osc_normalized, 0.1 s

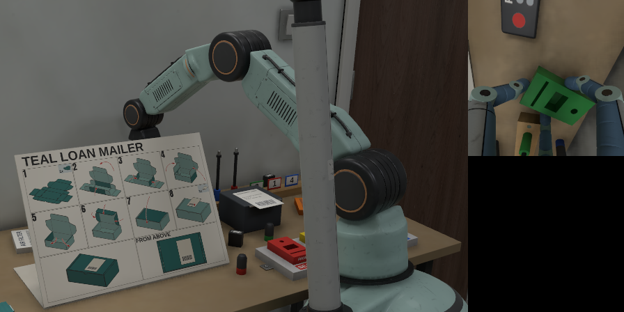R 581 11 27, -1 -1 -100, 86 -52 0, 59, tips 0 -35 146, 34 19 146, -33 18 146. Base. Camera -690 1094 702, 64 -71 -30, -73 -68 5

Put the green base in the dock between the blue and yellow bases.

[0.000, 0.000, 0.047, 0.000, 0.000, 0.000, 0.39, 0.000, 0.000, 0.000, 0.000, 0.000, 0.000, 0.000, 0.000, 0.000, 0.000, 0.000, 0.000]
